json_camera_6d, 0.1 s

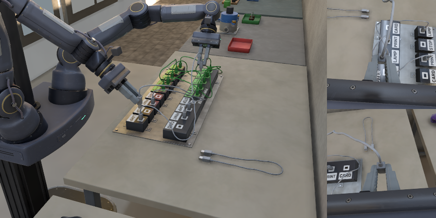R -88 -35 1082, 73 68 11, -32 48 -81, 15. L 156 -189 1349, -20 97 -14, -95 -16 28, 13. Base. Camera 754, 0 -86 -50
{"right": {"position": [-0.088, -0.035, 1.082], "rotation": [0.607, -0.555, -0.569, -0.324, 0.481, -0.815], "gripper": 0.015}, "left": {"position": [0.156, -0.189, 1.349], "rotation": [-0.245, -0.190, -0.951, -0.948, -0.159, 0.276], "gripper": 0.013}, "base": [0.000, 0.000, 0.000]}

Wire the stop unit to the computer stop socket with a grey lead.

{"right": {"position": [-0.088, -0.034, 1.080], "rotation": [0.607, -0.554, -0.570, -0.324, 0.483, -0.814], "gripper": 0.000}, "left": {"position": [0.155, -0.188, 1.346], "rotation": [-0.245, -0.188, -0.951, -0.948, -0.159, 0.276], "gripper": 0.000}, "base": [-0.007, 0.018, 0.000]}
